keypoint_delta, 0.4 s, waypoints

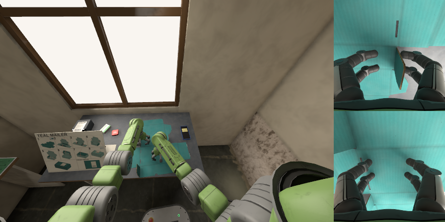R -46 846 356, -1 100 1, -99 0 -13, 75, tips 19 -46 147, 18 45 146, -18 45 146, -18 -45 146. L -205 846 468, 0 100 0, -99 0 -15, 44, tips 18 29 131, 18 -31 131, -18 -30 131, -18 30 131. Base. Camera 868, 0 71 71, 100 0 0

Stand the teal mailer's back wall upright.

R498516496506499499497500497t500500500i500500500m500500500r500500500 L475472486496500500505500499t500501500i500500500m500500500r500500500 B500500500
